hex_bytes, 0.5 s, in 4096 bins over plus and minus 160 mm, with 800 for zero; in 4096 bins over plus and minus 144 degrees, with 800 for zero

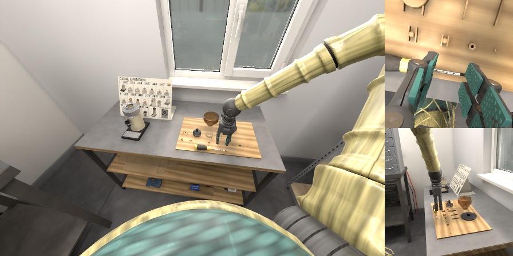R 177 578 485, -2 100 1, 97 2 -23, 41. Camera 665, 0 70 71, 100 0 0

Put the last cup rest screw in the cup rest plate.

932D0B8D18018047B6982
